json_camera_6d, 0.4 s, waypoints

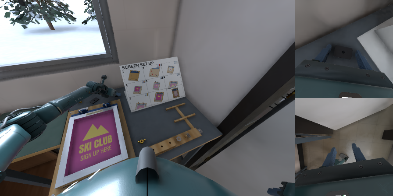R 489 372 357, 19 60 78, 64 53 -56, 50. L -249 -36 756, 25 12 96, 93 25 -27, 76. Base. Head 0 43. Camera 507, 0 -73 -68
{"right": {"position": [0.489, 0.372, 0.357], "rotation": [0.748, -0.602, 0.281, 0.637, 0.531, -0.558], "gripper": 0.050}, "left": {"position": [-0.249, -0.036, 0.756], "rotation": [0.275, -0.960, 0.045, 0.929, 0.253, -0.271], "gripper": 0.076}, "base": [0.000, 0.000, 0.000], "head": [0.000, 0.750]}

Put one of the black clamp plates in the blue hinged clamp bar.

{"right": {"position": [0.490, 0.371, 0.357], "rotation": [0.749, -0.599, 0.284, 0.637, 0.531, -0.558], "gripper": 0.050}, "left": {"position": [-0.249, -0.036, 0.756], "rotation": [0.275, -0.960, 0.043, 0.929, 0.254, -0.269], "gripper": 0.036}, "base": [0.000, 0.000, 0.000], "head": [0.000, 0.750]}
